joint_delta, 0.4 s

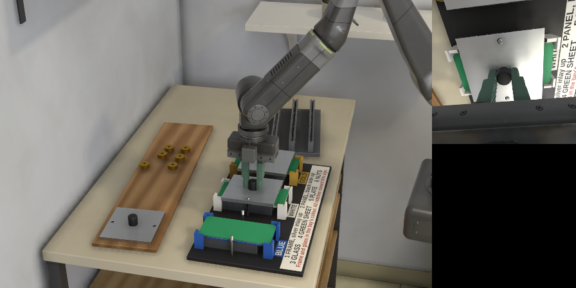R joints -26 44 92 0 44 -70, 520 155 73, 0 0 -100, -100 -10 0, 21. Torso joints 469. Base. Camera 17 1526 948, 35 -81 -47, -92 -39 -2

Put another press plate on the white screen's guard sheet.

R500504501499495501479
